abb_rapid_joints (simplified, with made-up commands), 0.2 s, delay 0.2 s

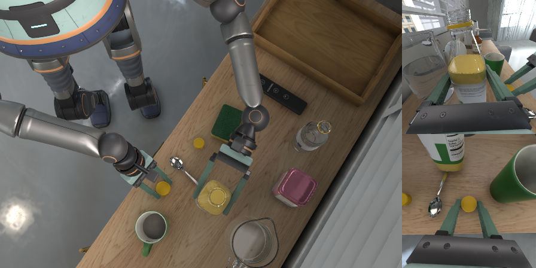R joints 73 -19 -111 44 -110 41 37, 527 189 18, 40 34 -85, 65 -76 0, 40. L joints 20 46 -19 73 129 -39 94, 594 310 126, 76 -62 -19, -63 -78 1, 72. Torso joints 378. Camera 624 279 1039, -21 4 -98, 19 98 0
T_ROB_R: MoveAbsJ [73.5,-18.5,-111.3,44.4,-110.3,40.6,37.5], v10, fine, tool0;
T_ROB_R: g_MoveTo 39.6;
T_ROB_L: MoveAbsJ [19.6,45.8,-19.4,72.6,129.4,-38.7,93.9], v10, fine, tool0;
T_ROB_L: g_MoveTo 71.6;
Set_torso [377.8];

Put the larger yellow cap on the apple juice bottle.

T_ROB_R: MoveAbsJ [82.1,-11.8,-109.1,60.5,-111.3,46.0,44.7], v400, fine, tool0;
T_ROB_R: g_MoveTo 34.1;
T_ROB_L: MoveAbsJ [17.8,51.8,-20.4,84.1,127.7,-32.3,102.6], v300, fine, tool0;
T_ROB_L: g_MoveTo 64.3;
